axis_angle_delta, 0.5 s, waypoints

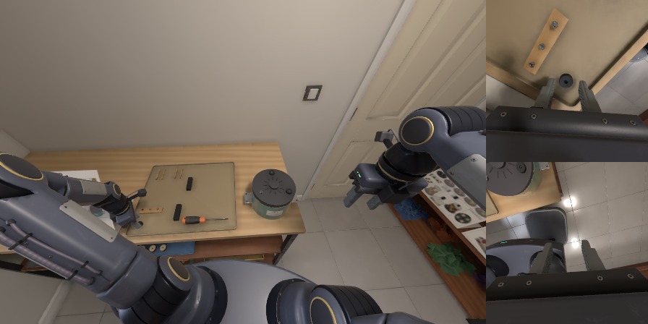R 282 -262 1223, 0 0 -100, 0 -100 0, 48. L 284 498 902, 0 0 -100, -76 -65 0, 39. Base. Camera 50 10 1593, 67 7 -74, 11 -99 0

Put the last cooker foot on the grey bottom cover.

right position: 0.0 0.0 0.0
left position: -0.1 0.3 -2.3; rotation: -0.05 0.08 -1.00 0.5
base: 0.0 0.0 0.0
